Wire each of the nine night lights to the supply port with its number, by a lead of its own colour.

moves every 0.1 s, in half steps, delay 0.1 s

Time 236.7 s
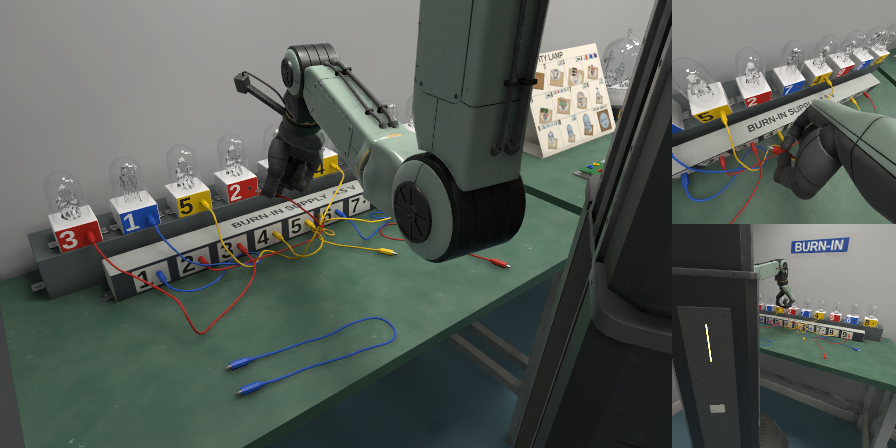C531 R474602439460589478525533591000t521543628i525565631m508554575r486552567e532555346

R496516514520548487500
R496516514521548485500
R494518517521548482500
R493520522517548480500
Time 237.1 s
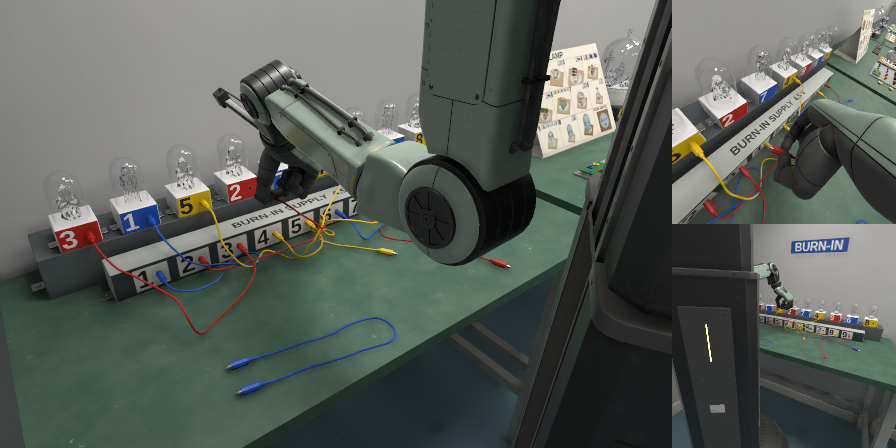C531 R473606443468594510564514576000t521543628i525565631m508554575r486552567e532555349

R489524536514540483500
R481530555508524488500
R474528562503512495500t505519490i503483489
R469520556t505520489
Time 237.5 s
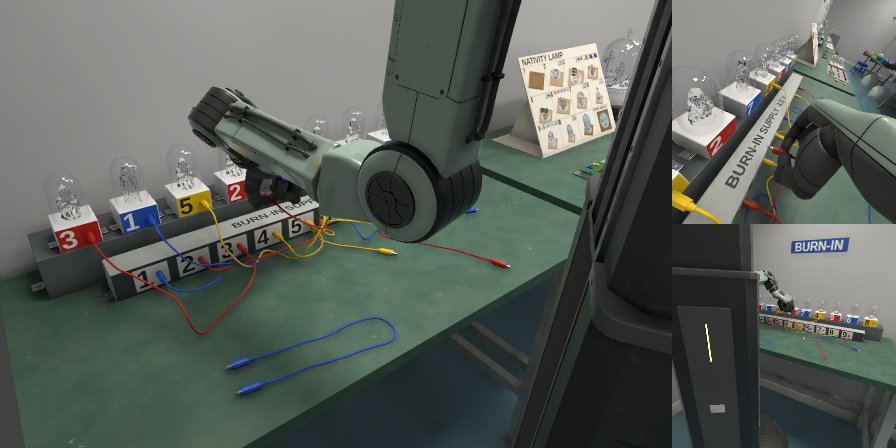C531 R471611452482595524581500559000t521543628i525565631m508554575r486552567e523555358

R471514545i503482488
R475510536
R482506524
R491502511
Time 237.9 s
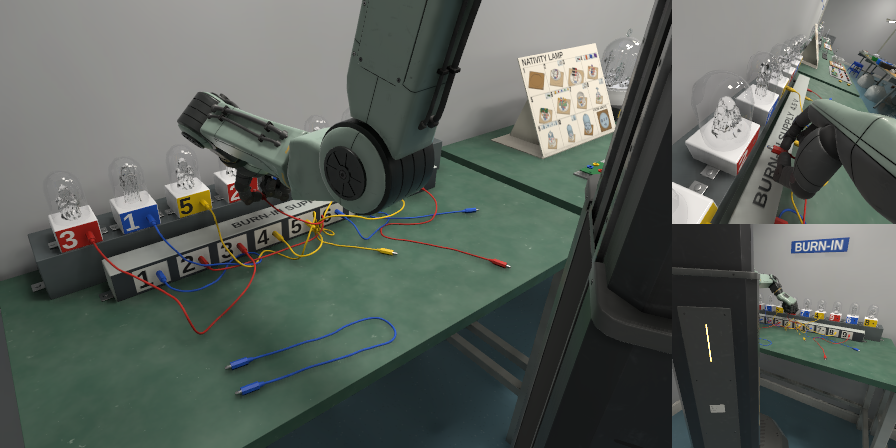C531 R465615462483595525582500557000t522543629i526565631m508554575r486552567e513553368

Rt505519490i503483489
Rt504515492i502487492
Rt504510495i502491495m500501499r500500499
Ri502491495
